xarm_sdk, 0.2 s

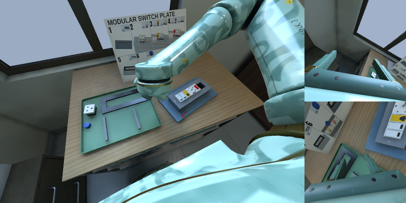R 457 -128 853, 47 -16 -86, -72 -64 -27, 57. L 386 428 1150, 81 18 -56, 27 -96 9, 110. Base. Head -23 57. Camera 209 -27 1190, 50 -21 -84, -39 -92 0
right.set_servo_cartesian([456.6, -127.9, 853.0, -162.6, -25.0, -55.6])
right.set_gripper_position(439)
left.set_servo_cartesian([386.1, 427.8, 1149.5, 170.6, -55.4, 23.7])
left.set_gripper_position(850)
base.move(0.0, 0.0, 0.0)
head.move(-22.8, 57.4)

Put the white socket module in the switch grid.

right.set_servo_cartesian([464.4, -71.2, 853.3, -162.1, -27.0, -45.8])
left.set_servo_cartesian([386.3, 427.7, 1149.6, 170.5, -55.5, 23.7])
head.move(-22.7, 57.3)
